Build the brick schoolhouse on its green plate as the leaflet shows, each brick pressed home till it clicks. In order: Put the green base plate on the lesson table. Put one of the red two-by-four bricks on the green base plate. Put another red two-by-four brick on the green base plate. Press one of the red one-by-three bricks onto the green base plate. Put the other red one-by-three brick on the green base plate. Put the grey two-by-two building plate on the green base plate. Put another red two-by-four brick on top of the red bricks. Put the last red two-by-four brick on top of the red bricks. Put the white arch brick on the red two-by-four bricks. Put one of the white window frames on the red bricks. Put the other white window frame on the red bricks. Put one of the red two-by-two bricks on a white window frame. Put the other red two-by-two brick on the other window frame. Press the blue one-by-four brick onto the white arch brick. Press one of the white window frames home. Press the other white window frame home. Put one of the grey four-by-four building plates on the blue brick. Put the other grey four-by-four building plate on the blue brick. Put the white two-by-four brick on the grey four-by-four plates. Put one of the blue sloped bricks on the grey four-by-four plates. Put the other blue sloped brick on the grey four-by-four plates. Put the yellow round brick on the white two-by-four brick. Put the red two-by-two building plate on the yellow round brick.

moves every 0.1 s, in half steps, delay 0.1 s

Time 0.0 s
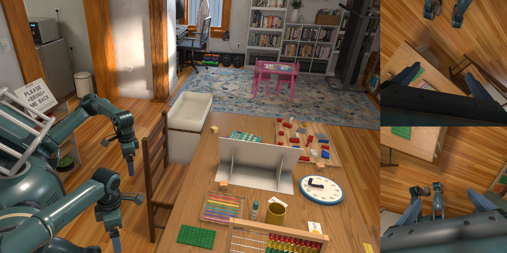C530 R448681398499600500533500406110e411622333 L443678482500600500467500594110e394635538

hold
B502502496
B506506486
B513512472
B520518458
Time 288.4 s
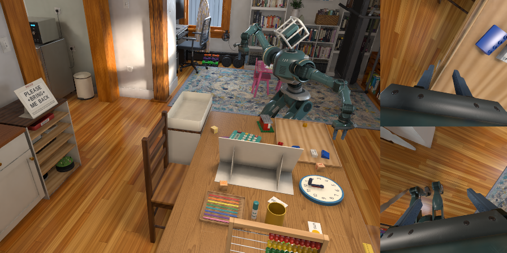C530 R623681871501600500466500594110e659621936 L746738637500600500400500496046e766675709

B511524464
B514528458
B514529457
B513527459
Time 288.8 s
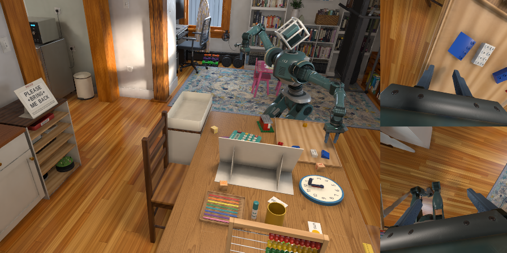C530 R626681870501600500475500597110e668621931 L725739625500600500400500505046e752675695

B510522466
B507515476
B503507489
hold
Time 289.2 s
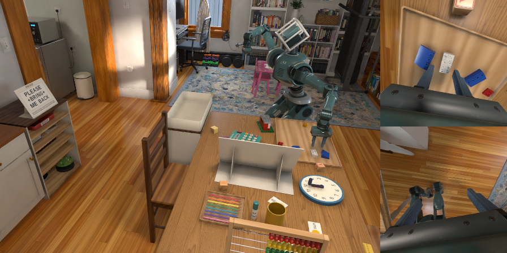C530 R629681868501600500485500599110e677621925 L702739615500600500401500516046e736675682

hold
hold
hold
hold
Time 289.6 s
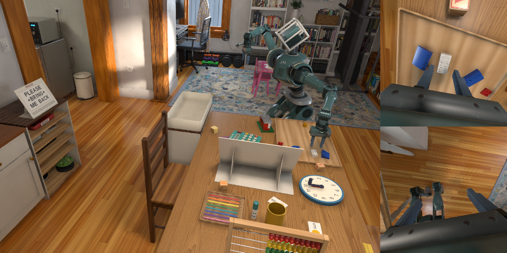C530 R629681869501600500486500599110e677621925 L702739615500600500401500516046e736675682

hold
L502512500
L504522501
L504524501
L502520500
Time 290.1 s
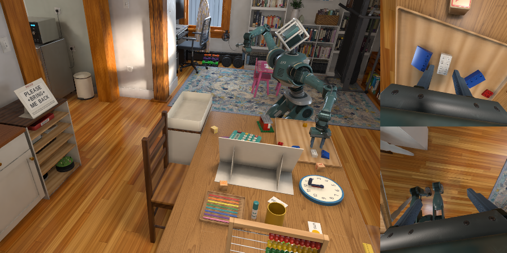C530 R629681869501600500486500599110e677621925 L702741615500600500401500516046e736675682

L502516500
L500510500
hold
hold
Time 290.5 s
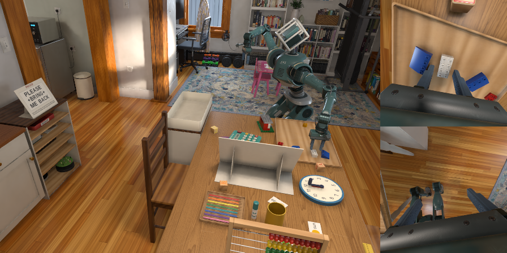C530 R629681868501600500486500599110e677621925 L702744615500600500401500516046e735675681

hold
hold
hold
L500500502
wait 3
L498512502
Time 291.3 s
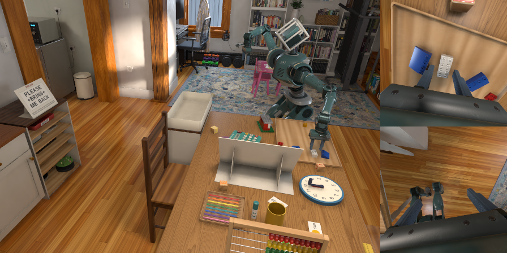C530 R629681868501600500486500599110e677621925 L702745615500600500401500516046e736675682

L495524505
L497528506
L500528502
L500520500
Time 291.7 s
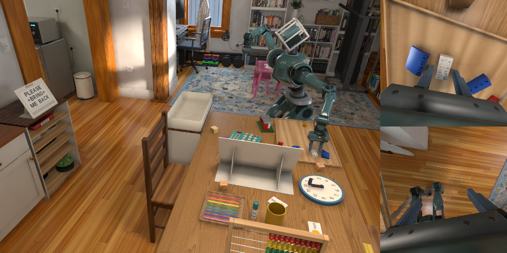C530 R629681868501600500486500599110e677621925 L702749616500600500401500516046e735675681

L500512500500500500474
hold
hold
L498498500
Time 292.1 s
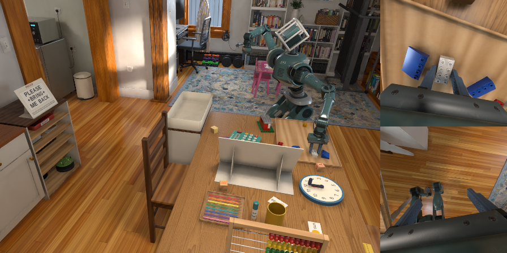C530 R629681868501600500486500599110e677621925 L702752616500600500401500516032e734675681

hold
hold
hold
L500480500
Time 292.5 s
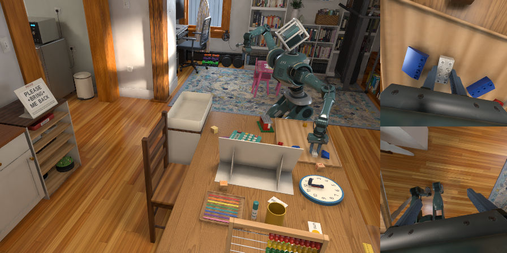C530 R629681868501600500486500599110e677621925 L702751616500600500401500516030e734675681

L500460502
L494442511502506500500
L485430524502512498500e527504510
L472436545500520498500e538504515
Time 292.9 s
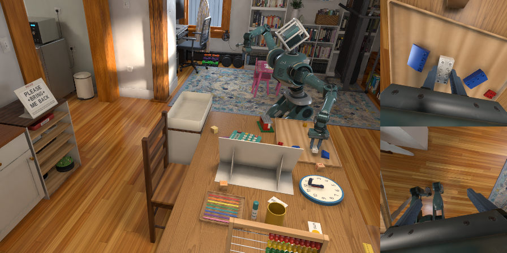C530 R629681868501600500486500599110e677621925 L701742618500600500402500519030e737675682

L459450565500528500500e537500513
L453468577500534500500e534500515
L449484580502536500500e523504511
L451496582502536500500
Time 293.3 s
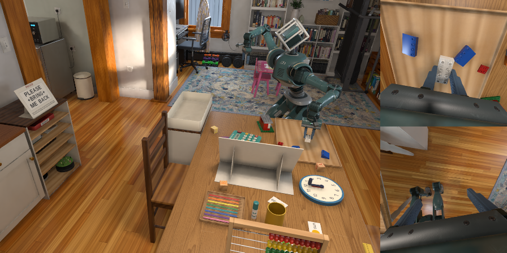C530 R629681869501600500486500599110e677621925 L692732632500600499408501540030e745675685

L449500582502536500500
L451502582502536500500
L449500580502536500500
L449500580502536500500e489500494
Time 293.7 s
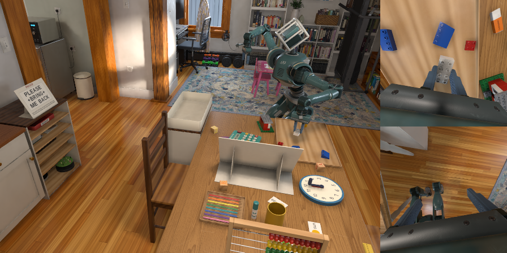C530 R629681868501600500486500599110e677621925 L681732649500600499422501563030e747675686

L449500580502536500500e487506494
L451500578502534500500
L449502580502536500500
L451502580502536500500
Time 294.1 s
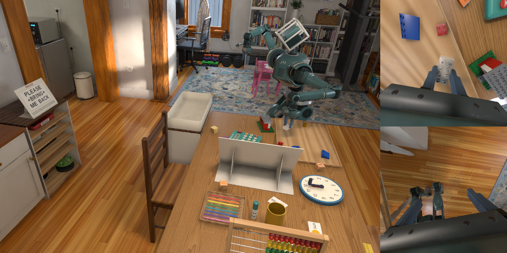C530 R629681868501600500486500599110e677621925 L670731667500600500442501581030e744675685

L451500580502536500500
L451500578500534500500
L449500578500534500500
L449500580502536500500
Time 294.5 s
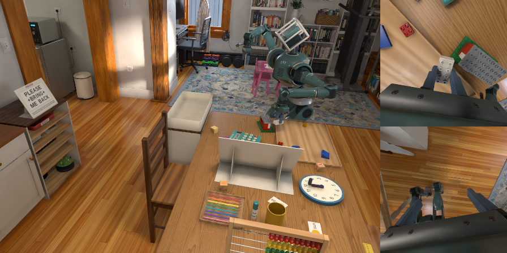C530 R629681868501600500486500599110e677621925 L659732684500600499466501594030e735673681

L451500578502536500500
L459500567500530502500
L464500558500524502500
L472500545502518500500
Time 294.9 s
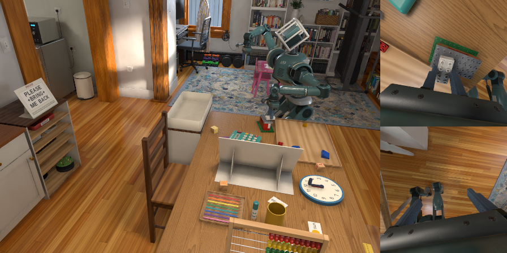C530 R629681868501600500486500599110e677621925 L649732700500600499490500599030e722672679

L482500530502514500500
L490502515
L497504504
hold
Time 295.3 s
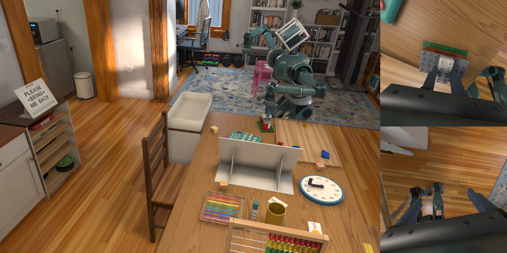C530 R629681868501600500486500599110e677621925 L646732706500600500498500600030e716671678

hold
hold
L500502500
hold
L500500500
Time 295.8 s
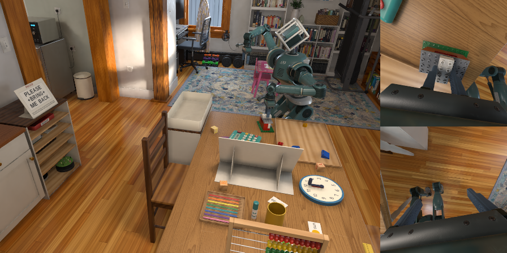C530 R629681868501600500486500599110e677621925 L646732705500600500498500600030e716671678

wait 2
L502504500
L502510498
L502512498
L502510500
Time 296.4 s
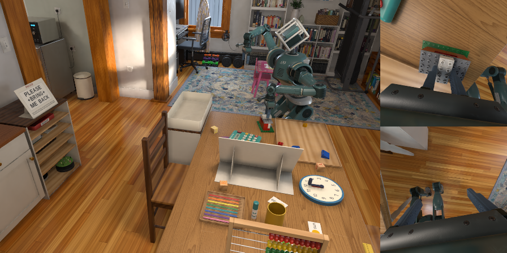C530 R629681868501600500486500599110e677621925 L646734705500600500498500600030e716671678

hold
L500504500500502498500
hold
L500502500500500500500
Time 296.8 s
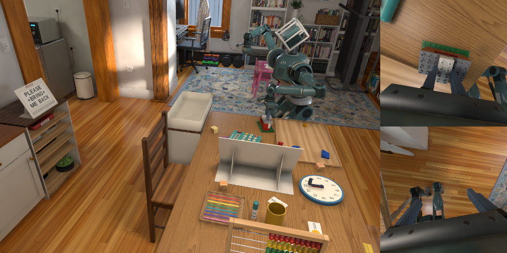C530 R629681869501600500486500599110e677621925 L646734705500600500499500600030e716672678

hold
hold
L500504500
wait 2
L502516500
L502526500
L502528500
L502528500
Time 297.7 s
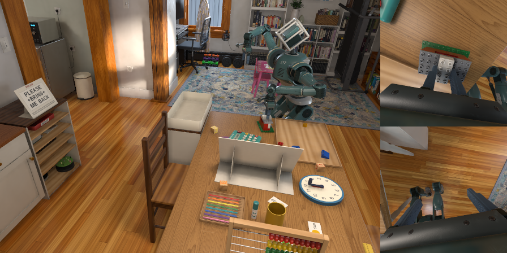C530 R629681869501600500486500599110e677621925 L646735705499600500499500600030e716672678

hold
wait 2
L502512500
L502502500502500498510
L502500500502500498509
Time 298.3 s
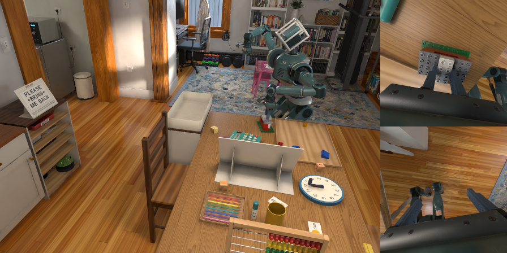C530 R629681869501600500486500599110e677621925 L646735705499600500499500600030e716672678

hold
hold
L500496500
L500480500
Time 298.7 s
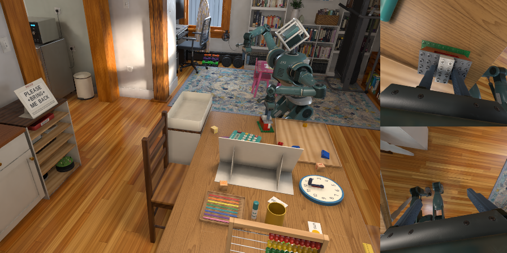C530 R629681869501600500486500599110e677621925 L646735705500600500499500600040e716672678

L503462496
L517464480500504500500
L534476456500506500539
L549490436500508500500e569508511
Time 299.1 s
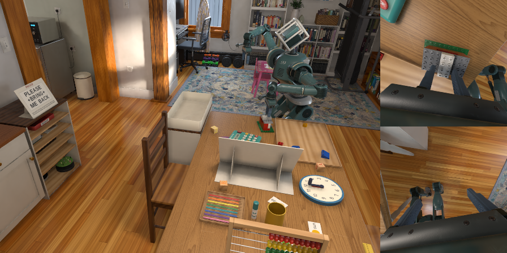C530 R629681869501600500486500599110e677621925 L648729703500600500500500600039e719671678

Re500502500 L561496421498510500500e579516515
L563500420500510498500e578516519
L565500418500510498500e574512522
L565502418500510500500e563514525
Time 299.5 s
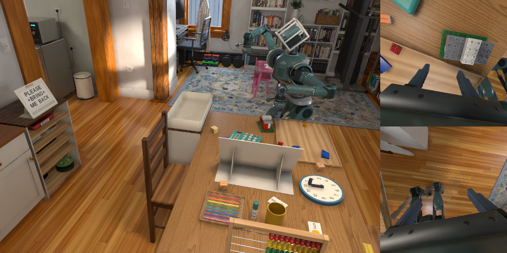C530 R629681868501600500486500599110e677621925 L660728688500600500507500600072e735674681

L566500416498510500500
L566500416498510500500
L566500416500512498500
L563500420500512498500
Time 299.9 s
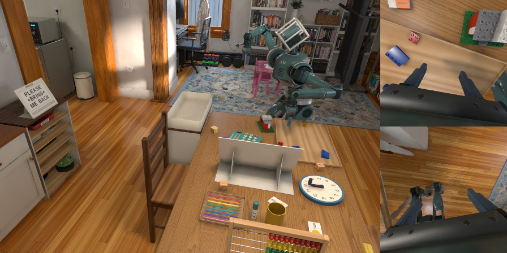C530 R629681868501600500486500599110e677621925 L674728670500600500514500599078e748676687

L563500420498510500500e522506513
L563500420498510500500e517510510
L563500418500510500500
L563500418500512500500
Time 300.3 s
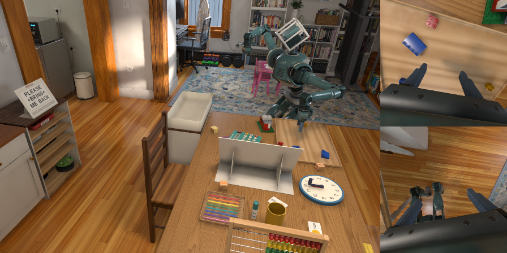C530 R629681869501600500486500599110e677621925 L688728652500600500522500598078e753677690

L565502418498512500500
L563510420498510500500e493498495
L561522419498510500500e481504487
L559536423500510498500e476502487
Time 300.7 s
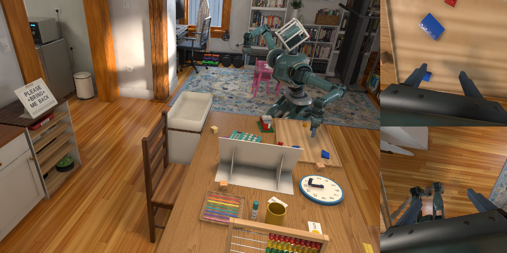C530 R629681869501600500486500599110e677621925 L703729634500600500530500595078e753676690

L556546429500510498500e470504486
L546548440498508500500
L535546452498506500500
L525538465498506500500
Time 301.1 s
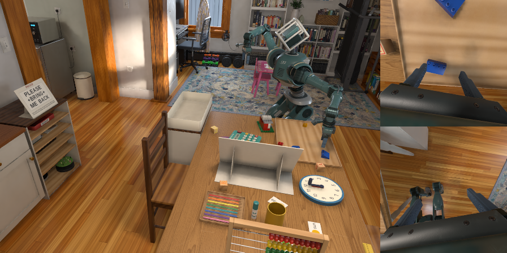C530 R629681868501600500486500599110e677621925 L715738619500600501536499593078e747677686

L515526476
L510516487
L503508496
L498504500
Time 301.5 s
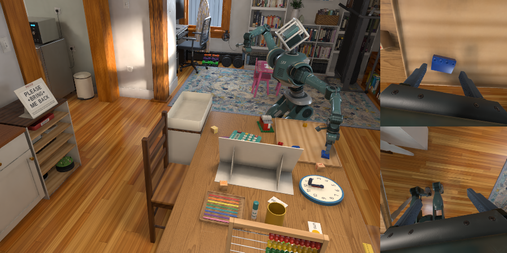C530 R629681868501600500486500599110e677621925 L719744613500600500538500592078e742678684

hold
hold
hold
L498512500
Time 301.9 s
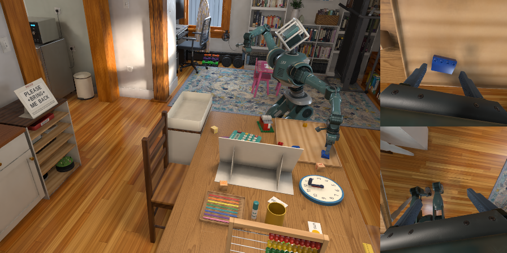C530 R629681868501600500486500599110e677621925 L719744613500600500538500592078e742678684

L498524498
L498530498
L500528498
L500524500
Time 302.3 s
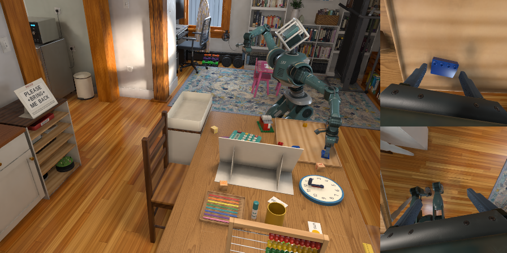C530 R629681868501600500486500599110e677621925 L719749613500600500539500592078e740678683

L500520500
L500514500
L500510500500500500474
L500504500
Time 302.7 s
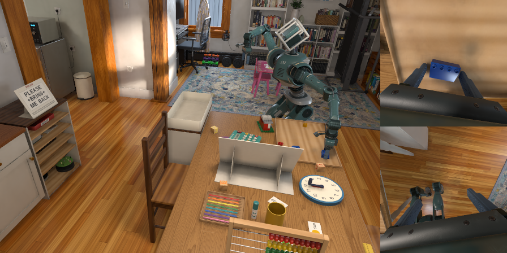C530 R629681868501600500486500599110e677621925 L719753613500600500538500592077e739679683

hold
hold
hold
L500480500500502500490
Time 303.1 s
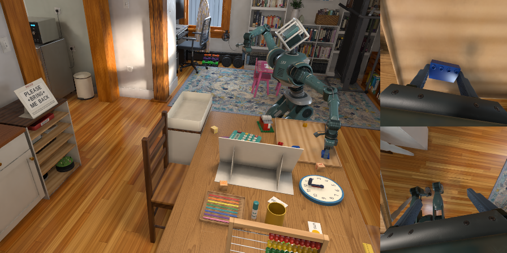C530 R629681868501600500486500599110e677621925 L718754613500600500538500592063e738679683

L498460502
L493440509500502500500e525492507
L486428516500506500500e529492508
L474422531500512498500e534492515
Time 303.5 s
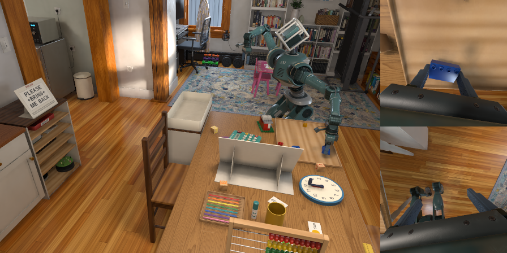C530 R629681868501600500486500599110e677621925 L717744614500600500540500592063e742678684

L459428547500518498500
L445446561502524500500
L438466570502528500500
L433482576502530500500
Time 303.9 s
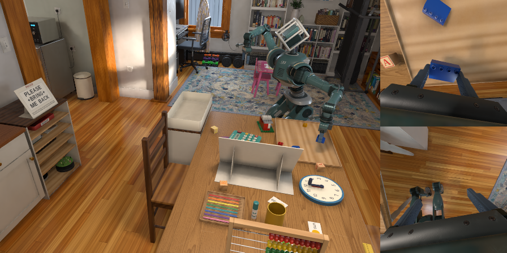C530 R629681869501600500486500599110e677621925 L708730625500600500554500584063e749676687

L433494576502530500500e509504505
L431500578502532500500e504506503
L431502578502532500500e498506500
L431502580502532502500
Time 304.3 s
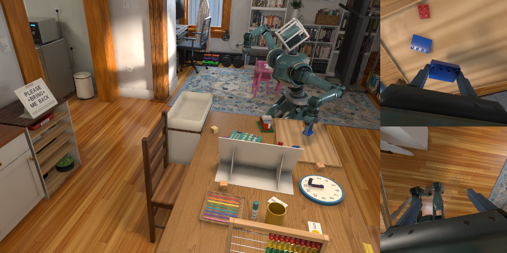C530 R629681868501600500486500599110e677621925 L693728641501600499572500570063e752676689

L431502578502532502500
L431502578502530500500
L431502576502530500500
L431500578502532500500e466502483
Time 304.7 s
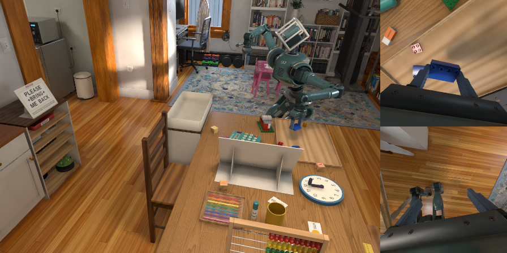C530 R629681868501600500486500599110e677621925 L679728658500600500586500551063e749675687

L431500578500532500500
L431500576500530500500
L433500576502530500500
L433500576502530500500
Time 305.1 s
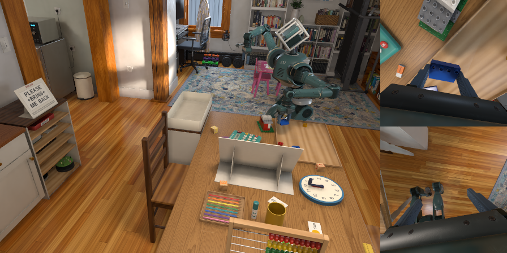C530 R629681868501600500486500599110e677621925 L664729675501600500595500530063e740674683

L433500576500530500500
L441500567500528500500
L452500556502522502500
L464500542502516502500
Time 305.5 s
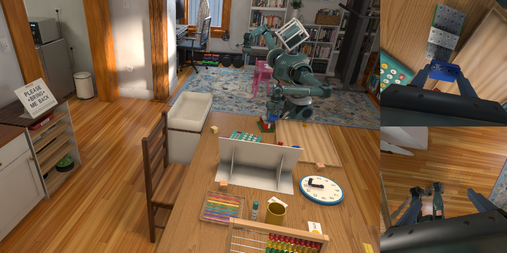C530 R629681869501600500486500599110e677621925 L650729690501600499600499508063e726672679

L474500527500512500500
L486502514500506500500
L496504503
L500504500
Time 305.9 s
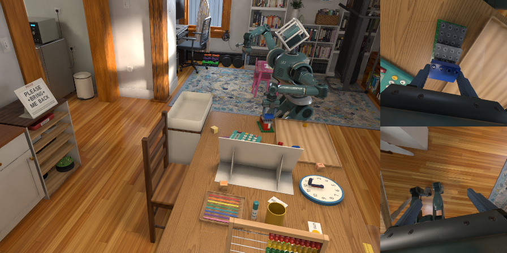C530 R629681868501600500486500599110e677621925 L645729695500600500600500501063e719671678

hold
hold
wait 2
L502506500
L502512502
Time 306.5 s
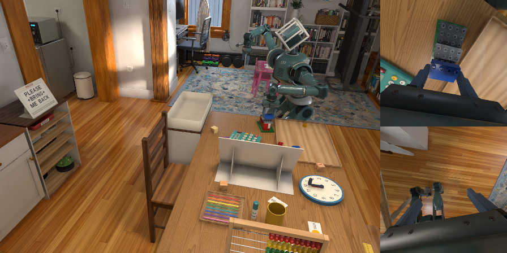C530 R629681868501600500486500599110e677621925 L645729695500600500600500501063e719671678

L502518502
L500522502
L500522502
L500518502
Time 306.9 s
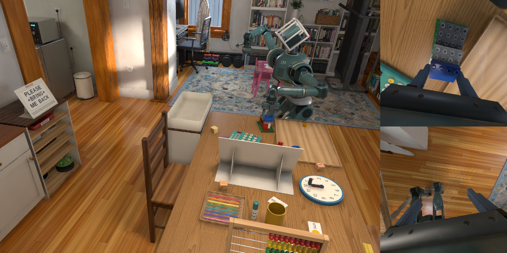C530 R629681868501600500486500599110e677621925 L646734696500600500600500502063e719671678

L502514502
L500510502
L500504500
hold
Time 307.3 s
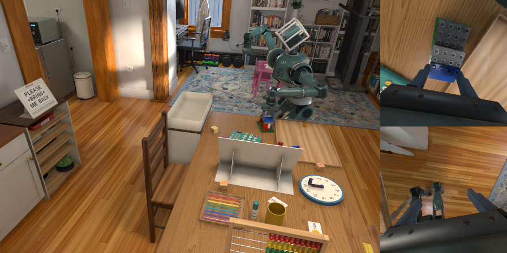C530 R629681868501600500486500599110e677621925 L646736696500600500600500502063e718672678

hold
L500502500
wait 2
L500518500
L500532500
L502534500
L502536500
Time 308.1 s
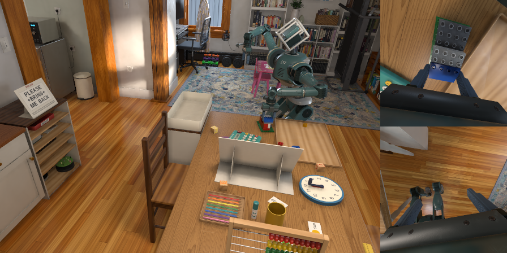C530 R629681869501600500486500599110e677621925 L646736696499600499600501502063e718672678

hold
hold
hold
L502516500
L500502498502500498510
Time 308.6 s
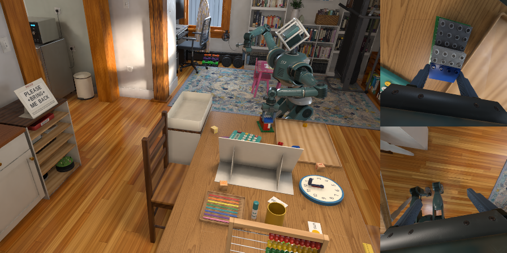C530 R629681869501600500486500599110e677621925 L646737696499600499600501502063e718672678

L500500500502500498508
L500500500
hold
L500496500
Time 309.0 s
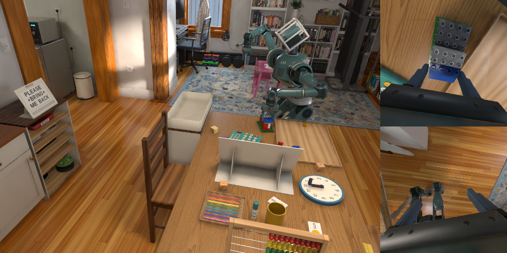C530 R629681869501600500486500599110e677621925 L646737696500600500600500502071e718672678

L500480500
L503462496
L509458479500494500500
L518464456500486500507
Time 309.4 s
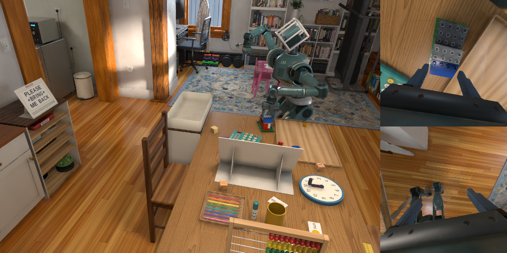C530 R629681869501600500486500599110e677621925 L646732695500600500600500502071e719671678

L530480429500476500500
L536494410500472500500e545508510
L542500401500470500500e541510510
L542500401500468500500e535508511
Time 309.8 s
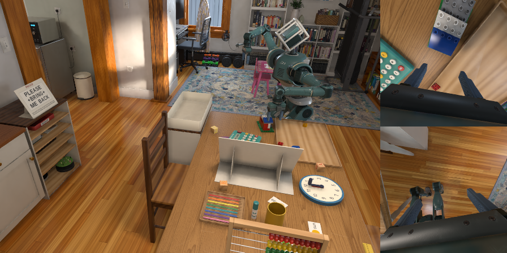C530 R629681869501600500486500599110e677621925 L653728679500600500598500520078e727672679

L542500401498468500500e527506508
L542504401498470500500
L541512403498468498500
L541520405498470498500
